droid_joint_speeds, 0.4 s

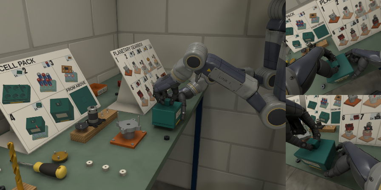R joints -34 10 0 83 5 -38 51, 484 119 19, 6 69 -72, 100 -8 1, 56, tips 17 -3 125, 17 93 126, 6 45 62, -10 43 56, -22 41 51. L joints 4 14 6 106 22 -87 -5, 488 172 101, -3 -30 -95, -100 10 0, 16, tips 16 -30 124, 24 -61 125, 8 -61 125, -10 -42 56, -22 -42 51. Torso joints 650. Base. Camera 290 1007 439, 31 -89 -34, -94 -33 -1

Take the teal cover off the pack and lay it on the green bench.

[0.00, 0.00, 0.00, 0.00, 0.00, 0.00, 0.00, 0.57, 0.000, 0.000, 0.000, 0.000, 0.000, 0.000, 0.000, 0.000, 0.000, 0.000, 0.000, 0.000, 0.000, 0.000, 0.000, 0.00, 0.03, 0.00, 0.01, 0.00, -0.04, 0.01, 0.99, 0.000, 0.000, 0.000, 0.000, 0.000, 0.000, 0.000, 0.000, 0.000, 0.000, 0.000, 0.000, 0.000, 0.000, 0.000, 0.000, 0.000, 0.000, 0.000]
